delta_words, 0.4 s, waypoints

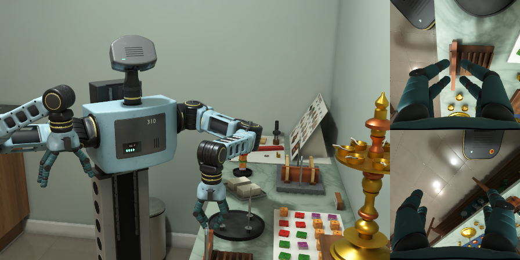R -361 482 1156, 0 100 0, 85 0 53, 112, tips 19 -66 131, 19 66 131, -19 66 131, -19 -66 131. L 48 650 1200, 0 100 1, 99 0 -13, 18, tips 19 17 131, 19 -17 131, -19 -17 131, -19 17 131. Base. Camera 776, 0 29 96, 100 0 0

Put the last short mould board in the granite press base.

R away 1 L left 7 down 34 near 24 tipnear 1 cw 1 close 1t500500500i500500500m500500500r500499500 B500500500
